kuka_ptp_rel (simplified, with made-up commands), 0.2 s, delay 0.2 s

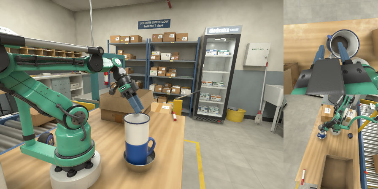R joints 18 -43 91 -33 82 68, 150 -149 197, -3 -56 -83, -99 -9 9, 36. Camera -271 -300 355, 92 31 -23, 32 -95 3

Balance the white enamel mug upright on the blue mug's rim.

PTP_REL {A1 -2.83, A2 0.19, A3 -2.73, A4 -0.14, A5 1.58, A6 2.35}
GRIP(76.0)
